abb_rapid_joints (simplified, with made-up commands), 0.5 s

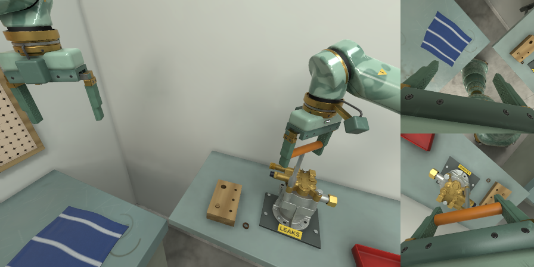R joints 100 54 -79 100 -132 131 161, 477 -295 1121, 0 1 -100, -31 95 1, 104. L joints 133 33 -110 77 161 -122 83, 516 221 1239, 0 0 -100, 0 -100 0, 110. Torso joints 354. Base. Camera 149 -10 1412, 84 -9 -54, -11 -99 0
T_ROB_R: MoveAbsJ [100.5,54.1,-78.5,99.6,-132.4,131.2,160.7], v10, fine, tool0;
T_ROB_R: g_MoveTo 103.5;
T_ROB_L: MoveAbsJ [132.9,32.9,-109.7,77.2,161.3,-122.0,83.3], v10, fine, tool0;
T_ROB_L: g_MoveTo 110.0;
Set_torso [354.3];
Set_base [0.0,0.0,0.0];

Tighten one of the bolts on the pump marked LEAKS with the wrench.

T_ROB_R: MoveAbsJ [106.5,54.5,-85.8,99.4,-126.1,126.0,112.1], v60, fine, tool0;
T_ROB_R: g_MoveTo 93.3;
